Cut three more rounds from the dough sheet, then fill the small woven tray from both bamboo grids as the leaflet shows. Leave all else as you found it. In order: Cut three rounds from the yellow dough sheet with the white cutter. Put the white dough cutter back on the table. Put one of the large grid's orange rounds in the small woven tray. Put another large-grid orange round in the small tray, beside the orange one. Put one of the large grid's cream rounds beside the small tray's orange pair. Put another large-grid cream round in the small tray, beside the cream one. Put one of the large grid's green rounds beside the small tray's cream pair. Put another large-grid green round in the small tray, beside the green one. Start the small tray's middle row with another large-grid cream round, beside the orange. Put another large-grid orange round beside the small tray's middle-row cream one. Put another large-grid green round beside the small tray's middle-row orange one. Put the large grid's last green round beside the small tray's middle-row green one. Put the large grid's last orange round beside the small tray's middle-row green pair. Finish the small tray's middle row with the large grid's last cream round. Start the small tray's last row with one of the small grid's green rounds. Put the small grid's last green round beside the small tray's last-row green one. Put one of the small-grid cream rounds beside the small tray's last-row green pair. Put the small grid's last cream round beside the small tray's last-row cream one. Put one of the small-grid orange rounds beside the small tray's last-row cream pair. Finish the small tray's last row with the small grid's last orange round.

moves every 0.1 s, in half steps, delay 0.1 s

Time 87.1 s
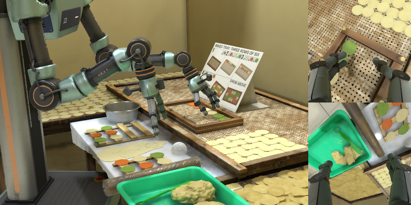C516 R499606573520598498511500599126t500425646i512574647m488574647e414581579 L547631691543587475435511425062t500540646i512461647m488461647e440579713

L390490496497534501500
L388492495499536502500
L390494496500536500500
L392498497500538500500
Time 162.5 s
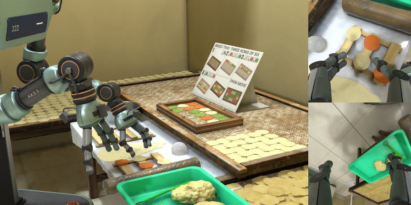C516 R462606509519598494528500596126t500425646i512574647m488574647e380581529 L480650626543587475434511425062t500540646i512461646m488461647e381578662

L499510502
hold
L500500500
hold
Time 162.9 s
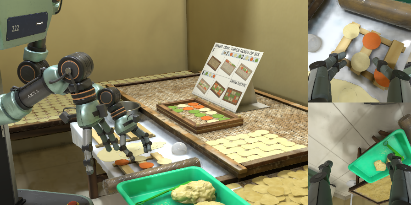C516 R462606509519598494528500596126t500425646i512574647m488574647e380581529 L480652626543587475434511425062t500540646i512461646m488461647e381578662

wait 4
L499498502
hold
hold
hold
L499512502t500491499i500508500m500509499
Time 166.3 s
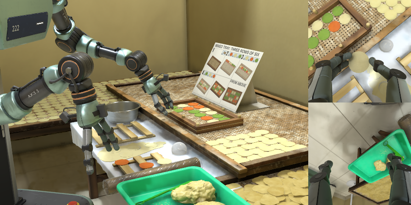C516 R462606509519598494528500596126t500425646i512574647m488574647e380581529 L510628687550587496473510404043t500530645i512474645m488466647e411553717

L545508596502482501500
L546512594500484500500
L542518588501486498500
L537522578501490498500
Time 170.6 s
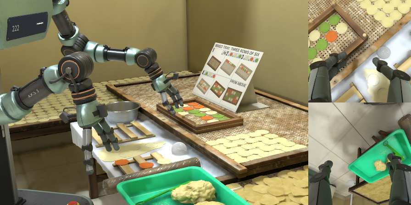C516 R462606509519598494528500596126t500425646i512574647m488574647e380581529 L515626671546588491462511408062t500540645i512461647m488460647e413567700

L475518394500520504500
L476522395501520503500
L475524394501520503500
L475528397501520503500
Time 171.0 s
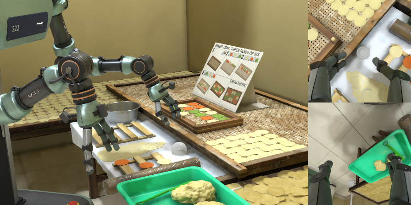C516 R462606509519598494528500596126t500425646i512574647m488574647e380581529 L510631648542590485448510415062t500540645i512461647m488460647e409578679

L476534399499518502500
L475540401499516502500
L478544412502514501500
L482548426502512501500
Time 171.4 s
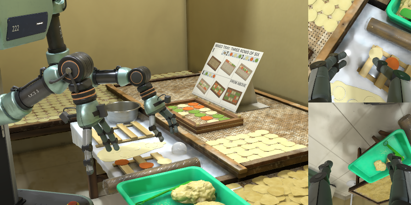C516 R462606509519598494528500596126t500425646i512574647m488574647e380581529 L505639627538590480438509422062t500540645i512461647m488460647e406582658

L487552449500508500500
L491550472500504500500
L497536489
L499522497
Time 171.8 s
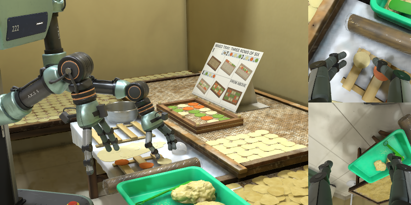C516 R462606509519598494528500596126t500425646i512574647m488574647e380581529 L502650617537591479434510426062t500540645i512461647m488460647e406582651

L500510500
L499504502
hold
hold
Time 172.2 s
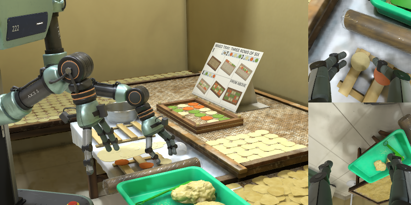C516 R462606509519598494528500596126t500425646i512574647m488574647e380581529 L503652617537591479434510426062t500540645i512461647m488460647e407582651

hold
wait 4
L500512500t500492501i500508500m500508500
L500522500t500498500i500501500m500501500
L500516500t500495499i500504499m500504499
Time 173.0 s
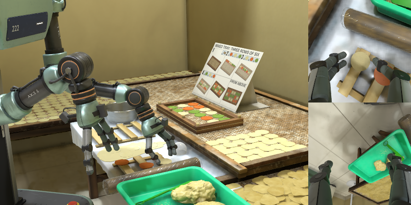C516 R462606509519598494528500596126t500425646i512574647m488574647e380581529 L503654617537591479434510426056t500537646i512464647m488463647e407582651

L500506500t500495500i500505500m500505500
Lt500495500i500505500m500505500
Li500505500m500505500
Lt500499500i500501500m500501500
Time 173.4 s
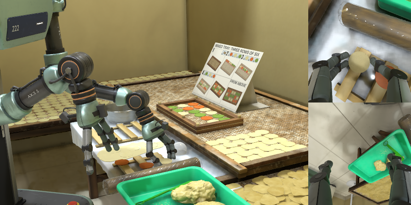C516 R462606509519598494528500596126t500425646i512574647m488574647e380581529 L503656617537591479434510426047t500532645i512469647m488467647e408582651

L500496500t500496499i500502499m500504499
L499484502t500494499i500503499m500505499
L499470502
L501452510500498500500t500493499i500503500m500507499
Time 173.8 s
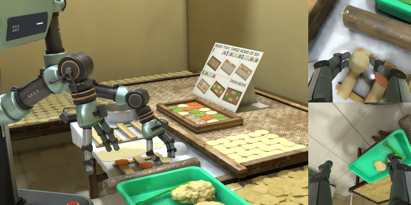C516 R462606509519598494528500596126t500425646i512574647m488574647e380581529 L503653617537591479434510426045t500531645i512471646m488467647e407582651

L504438521500494500500
L512432544500490500500i500502500m500508499
L519432564500488500500
L527440579499486502500i500501500m500509499
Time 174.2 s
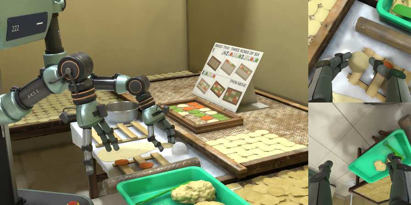C516 R462606509519598495528500596126t500425646i512574647m488574647e380581529 L505639626538591482439510422043t500530645i512474646m488466647e407582659

L529450587499484502500
L530460590500482500500
L529464592501480498500
L530470595500480500500
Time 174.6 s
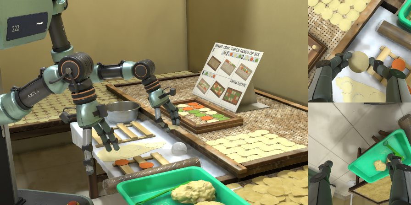C516 R462606509519598494528500596126t500425646i512574647m488574647e380581529 L512630645540591487450510414043t500530645i512474646m488466647e413578677

L530472597500480500500
L531476600500478500500
L530480597500478500500
L530484597501478498500
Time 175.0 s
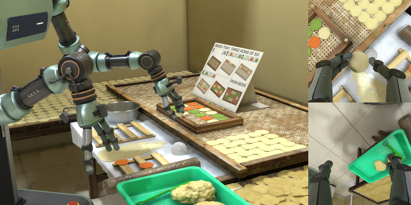C516 R462606509519598494528500596126t500425646i512574647m488574647e380581529 L519625666541591493464509407043t500530645i512474646m488466647e419570695

L532488598501480498500
L531494600500480500500
L531498600500482500500
L529508596501482498500
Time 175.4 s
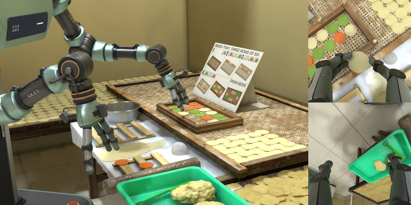C516 R462606509519598494528500596126t500425646i512574647m488574647e380581529 L526624688542591499478509403043t500530645i512474646m488466647e424561705

L528518594501484498500
L522532574501488498500
L519544561503490499500
L511548534502494501500
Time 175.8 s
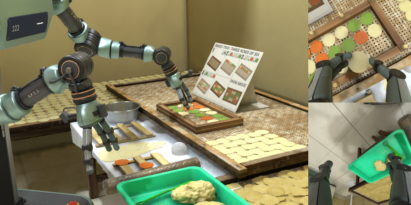C516 R462606509519598494528500596126t500425646i512574647m488574647e380581529 L531631705542591503488509401043t500530645i512474646m488466647e429560705

L503546515500496500500
L500534504
L498522499
L499508497
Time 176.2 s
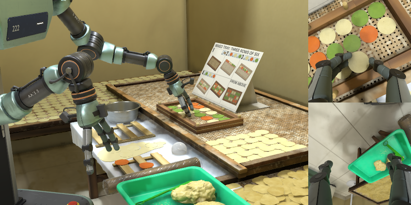C516 R462606509519598494528500596126t500425646i512574647m488574647e380581529 L532639707542591504489509401043t500530645i512474646m488466647e432562700

L498502499
hold
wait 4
L497496496
hold
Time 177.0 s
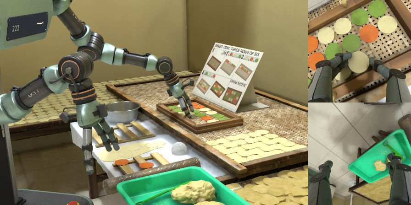C516 R462606509519598494528500596126t500425646i512574647m488574647e380581529 L532640707542591504489509401043t500530645i512474646m488466647e431562700

L498496499
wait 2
Lt500497499m500504499
Lt500501500m500501500
Lt500502500i500498500m500498500
Lt500503500i500497500m500497500
Lt500503500i500495500m500496500
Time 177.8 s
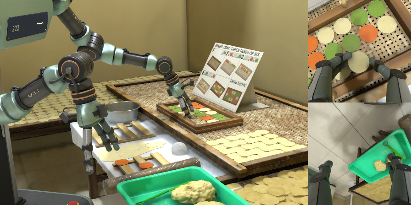C516 R462606509519598494528500596126t500425646i512574647m488574647e380581529 L532640707542591504489509401046t500532645i512473646m488465647e431562700

Lt500508500i500489500m500493500
L498496499i500490501m500496500
Lm500499500
hold
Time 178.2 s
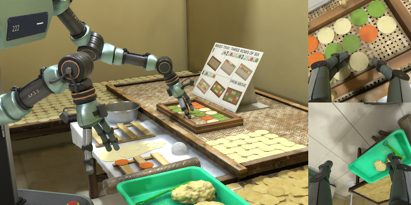C516 R462606509519598494528500596126t500425646i512574647m488574647e380581529 L532640707542591504489509401061t500539645i512463647m488460647e431562700

Li500498500
L500490500
L498478499
L497458496
L494440490500504500500
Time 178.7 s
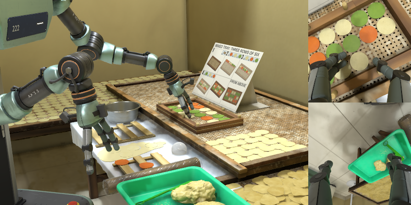C516 R462606509519598494528500596126t500425646i512574647m488574647e380581529 L532637707542591504489509401062t500540645i512461647m488460647e430561703

L487430474501510498500
L475434454499514497500
L466448433498516499500
L460462416500518500500
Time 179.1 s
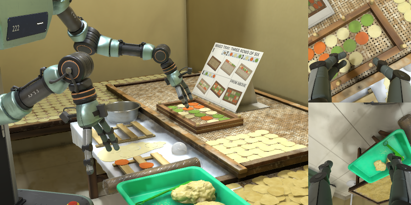C516 R462606509519598494528500596126t500425646i512574647m488574647e380581529 L528623700543590501482510402062t500540645i512461647m488460647e425556711

L454476406501522498500
L453486405499524497500
L452494402497526498500
L453502405498526499500
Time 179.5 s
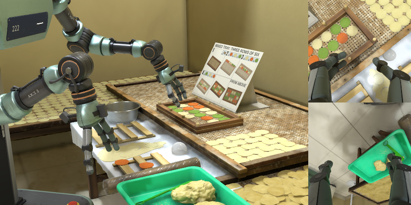C516 R462606509519598494528500596126t500425646i512574647m488574647e380581529 L519619679544589494466511406062t500540645i512461647m488461647e417560709

L454506403499526497500
L454510403499526497500
L454514406498528499500
L454518406498528499500
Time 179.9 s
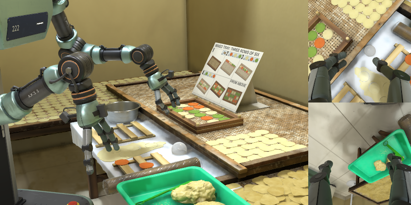C516 R462606509519598494528500596126t500425646i512574647m488574647e380581529 L509621658544589485449511415062t500540645i512461647m488461647e409570697

L455522408499526497500
L454524406497526496500
L454528406497526498500
L457532409498524499500
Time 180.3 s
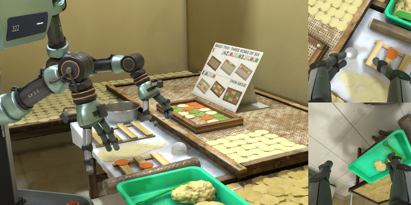C516 R462606509519598494528500596126t500425646i512574647m488574647e380581529 L499626638541588475433511426062t500540645i512461647m488461647e400578678

L456540411498524499500
L458546415498522499500
L461554423498518499500
L469560437498514499500
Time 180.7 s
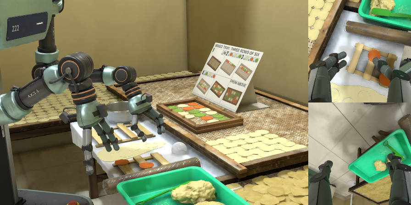C516 R462606509519598494528500596126t500425646i512574647m488574647e380581529 L490636619537587468422511438062t500540645i512461647m488461647e391581658

L479562456498512499500
L488556477498508499500
L493546492498504499500
L497530498
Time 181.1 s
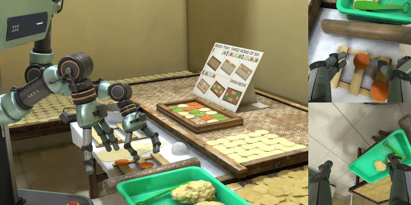C516 R462606509519598495528500596126t500425646i512574647m488574647e380581529 L486649610535587465418511444062t500540645i512461647m488461647e391581652

L500516500
hold
L499500502
hold
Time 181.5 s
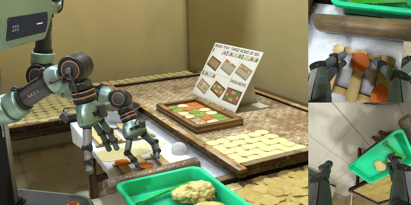C516 R462606509519598494528500596126t500425646i512574647m488574647e380581529 L486652610535587464417511445062t500540645i512461647m488461647e392581652

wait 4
L499500502
hold
hold
L500498500
hold
L500500500t500496500i500504500m500504499
L500510500t500493500i500506500m500507499
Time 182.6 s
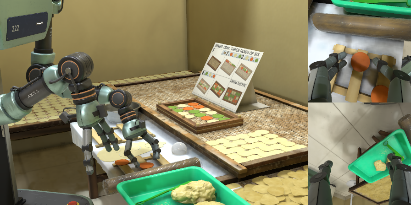C516 R462606509519598494528500596126t500425646i512574647m488574647e380581529 L486652610535587464417511445061t500540645i512461647m488461647e392581653

L501520498t500496500i500503500m500503500
L501516498t500498500i500503500m500502500
L500506500t500495500i500505500m500505500
Lm500505500
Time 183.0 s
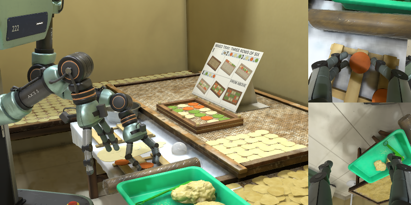C516 R462606509519598494528500596126t500425646i512574647m488574647e380581529 L486656610535587464417510445051t500535645i512466647m488466646e393581652

Li500505500m500505500
Lt500499500i500501500m500501500
L500496500t500496499i500502499m500504499
L500486500t500494499i500503499m500505499
L499470502
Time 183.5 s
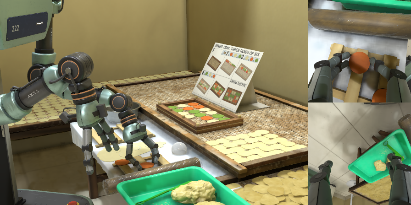C516 R462606509519598494528500596126t500425646i512574647m488574647e380581529 L486655610535587464417511445046t500532645i512471646m488467647e393581652

L502450505500496500500t500494499i500503500m500507499
L507434513500492500500t500494499i500503500m500508499
L516428529500488500500
L528430548500484500500t500494499m500509499
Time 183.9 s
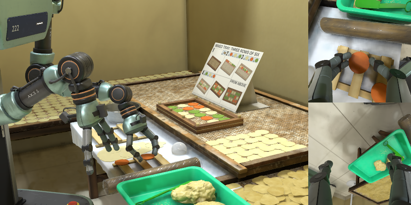C516 R462606509519598495528500596126t500425646i512574647m488574647e380581529 L488644612537587466420511441043t500531645i512474646m488467647e391581655

L540440564500480500500
L547450576500476500500
L548464582500474500500
L551472586500472500500
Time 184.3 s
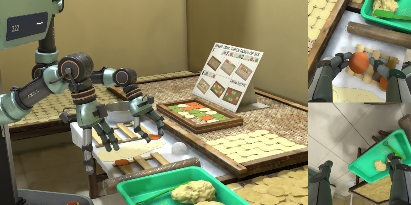C516 R462606509519598495528500596126t500425646i512574647m488574647e380581529 L496632627541587472430511429042t500531645i512475646m488467647e398580669

L552480587500472500500
L552484587501470498500
L553488589501470498500
L555492590501470498500
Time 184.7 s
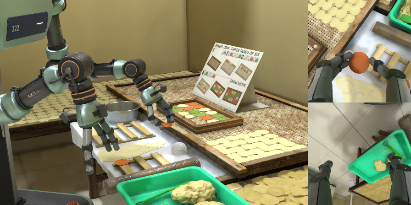C516 R462606509519598494528500596126t500425646i512574647m488574647e380581529 L508628645547587481447511416042t500531645i512475646m488467647e407576685

L552496591500470500500
L551498588500470500500
L553500589502472501500
L552504587501474498500
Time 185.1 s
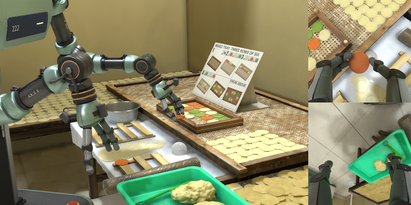C516 R462606509519598494528500596126t500425646i512574647m488574647e380581529 L520628665549587492467510406042t500531645i512475646m488467647e417571694

L552508587501474498500
L551514586501476498500
L546518578500482500500
L540524568502486501500
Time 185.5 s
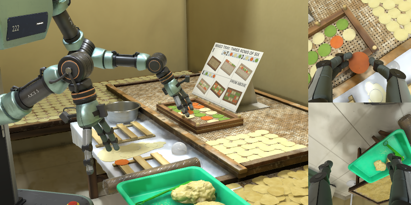C516 R462606509519598494528500596126t500425646i512574647m488574647e380581529 L531631684550587501484510402042t500531645i512475646m488467647e426567697

L528528548503490499500
L517532530501494498500
L507528516
L502518505
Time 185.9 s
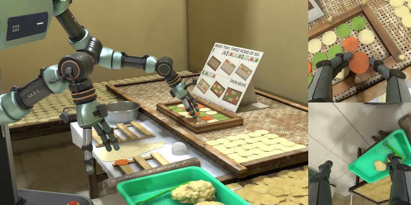C516 R462606509519598494528500596126t500425646i512574647m488574647e380581529 L537638694550587504490510401042t500531645i512475646m488467647e431567694

L499508502
L500502500
hold
L498498499500498500500
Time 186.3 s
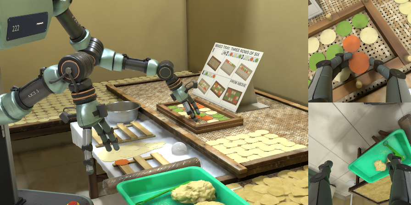C516 R462606509519598494528500596126t500425646i512574647m488574647e380581529 L537640694550587504490511401042t500531645i512475646m488467647e432567693

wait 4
L498496499
hold
L498496499
hold
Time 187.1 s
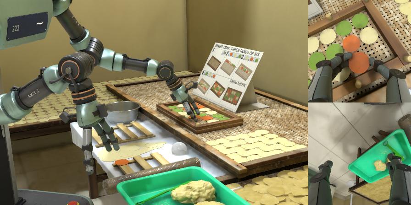C516 R462606509519598494528500596126t500425646i512574647m488574647e380581529 L537640694550587505491511401043t500531645i512475646m488467647e431567693

hold
Lt500495499m500507499
Lt500498500m500502500
L498496499t500501500i500499500m500499500
Lt500502500i500497500m500498500
Lt500504500i500496500m500497500
Lt500505500i500495500m500496500
Lt500507500i500489501m500494500
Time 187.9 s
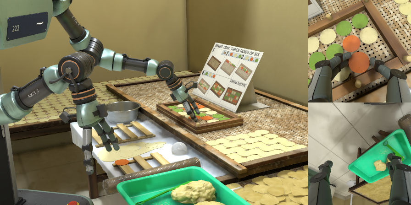C516 R462606509519598494528500596126t500425646i512574647m488574647e380581529 L537640694550587505491511401050t500534645i512471646m488464647e431567693

Lt500506500m500497500
Li500492500
Li500496500
L500494500
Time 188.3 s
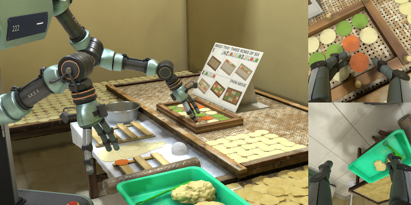C516 R462606509519598494528500596126t500425646i512574647m488574647e380581529 L537640694550587505491511401062t500540645i512462647m488460647e431567693

L500484500
L498468499500502500500
L491448495500508500500
L485434487500514500500
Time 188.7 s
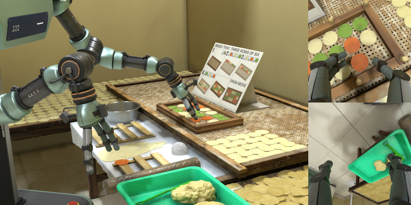C516 R462606509519598494528500596126t500425646i512574647m488574647e380581529 L537633694550587503488511401062t500540645i512461647m488460647e430566697

L469434469500522500500
L453442453500528500500
L439460441500532500500
L431476434500536500500
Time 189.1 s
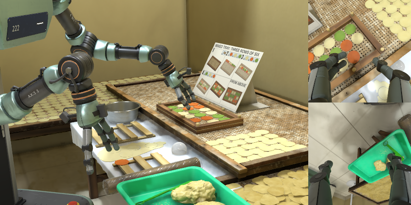C516 R462606509519598494528500596126t500425646i512574647m488574647e380581529 L527622684550587494470511405062t500540645i512461647m488460647e422561707

L431488431500538500500
L432496432497538501500
L437502437497538501500
L441506442500540500500
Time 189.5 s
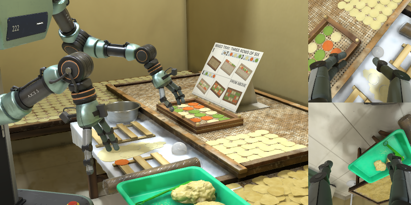C516 R462606509519598494528500596126t500425646i512574647m488574647e380581529 L513621670546587481445511417062t500540645i512461647m488460647e413559711

L441510442500540500500
L443510445499538502500
L444512444499538502500
L443514443500538500500
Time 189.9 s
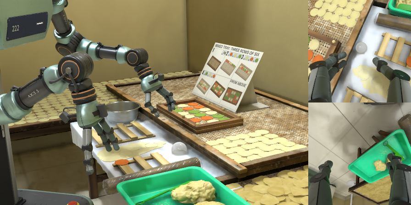C516 R462606509519598494528500596126t500425646i512574647m488574647e380581529 L501623657538587468423511437062t500540645i512461647m488460647e407561709

L443516443498538499500
L443516443499538502500
L444518444500538500500
L443522443500540500500
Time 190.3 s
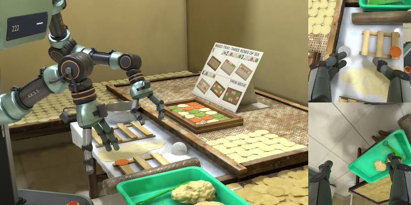C516 R462606509519598494528500596126t500425646i512574647m488574647e380581529 L489627645528587459409511461062t500540645i512461647m488460647e401567702

L439526441500540500500
L437530440500538500500
L435536436499536502500
L436542434499536502500
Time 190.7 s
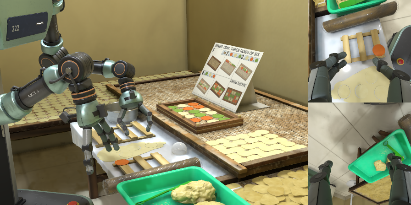C516 R462606509519598494528500596126t500425646i512574647m488574647e380581529 L475634631516587452401511488062t500540645i512461647m488460647e393574688

L440550439500534500500
L449554448500528500500
L463554463500518500500
L479550479500512500500
